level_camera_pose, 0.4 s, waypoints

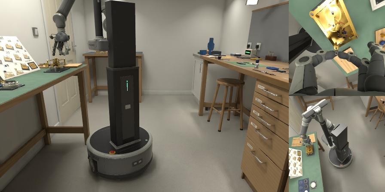R -663 129 1567, -3 100 2, -82 -4 58, 8, tips 0 -18 158, 30 100 173, 0 13 159, -30 99 174. Base. Camera 1130, 0 30 96, 100 0 0
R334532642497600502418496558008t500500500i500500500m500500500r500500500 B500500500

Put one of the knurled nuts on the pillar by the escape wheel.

R334535642497600502419496558000t500503499i500501500m500496498
